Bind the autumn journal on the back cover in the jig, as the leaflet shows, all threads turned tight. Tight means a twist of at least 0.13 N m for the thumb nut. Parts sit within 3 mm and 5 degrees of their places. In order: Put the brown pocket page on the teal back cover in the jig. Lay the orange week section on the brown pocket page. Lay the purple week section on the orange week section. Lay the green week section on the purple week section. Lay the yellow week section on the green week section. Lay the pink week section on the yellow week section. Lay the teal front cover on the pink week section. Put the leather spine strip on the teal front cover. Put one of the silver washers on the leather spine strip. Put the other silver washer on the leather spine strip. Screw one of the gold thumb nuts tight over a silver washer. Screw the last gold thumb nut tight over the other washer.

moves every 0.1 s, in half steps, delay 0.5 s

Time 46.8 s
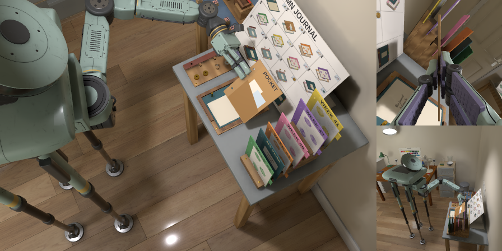C568 R534819426550513414450424459002e416787470

R486554506487496536500e521494500
R491530502494498521500e513496500
R498512501
hold
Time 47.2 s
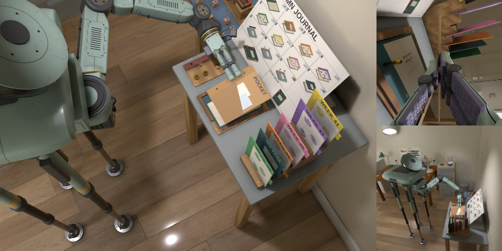C568 R526835431547522414495404472002e418782469

hold
R501504498501498498500
R499508496
R499512498501500498500
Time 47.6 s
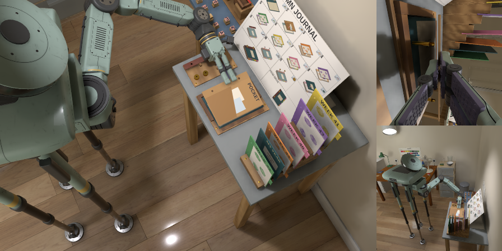C568 R524842432544525414512403478002e421781469

R500510500
R500506500
hold
hold
hold
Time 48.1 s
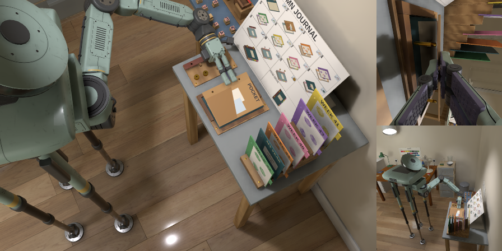C568 R524843431545525414512403478002e420782470

R500500500500500500523
hold
hold
hold
